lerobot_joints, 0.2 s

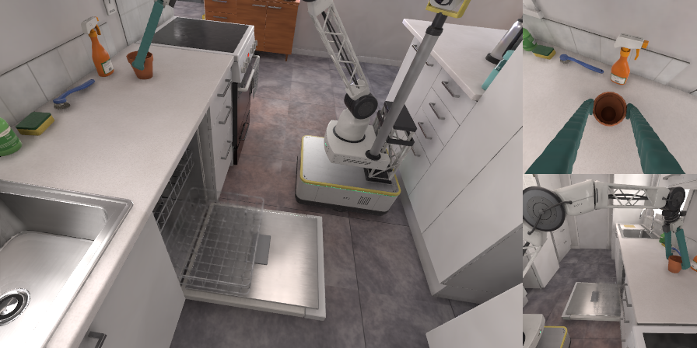R joints -17 34 56 0 60 0, 1163 334 984, 47 15 -87, 29 -96 0, 107. Torso joints 117. Camera 501 1442 1472, 5 -71 -71, -99 -13 7
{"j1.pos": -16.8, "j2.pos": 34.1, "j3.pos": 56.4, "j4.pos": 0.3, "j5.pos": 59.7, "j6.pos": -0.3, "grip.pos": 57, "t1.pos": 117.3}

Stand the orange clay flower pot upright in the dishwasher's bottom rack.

{"j1.pos": -16.9, "j2.pos": 34.1, "j3.pos": 55.5, "j4.pos": 0.1, "j5.pos": 60.5, "j6.pos": -0.2, "grip.pos": 49, "t1.pos": 117.3}
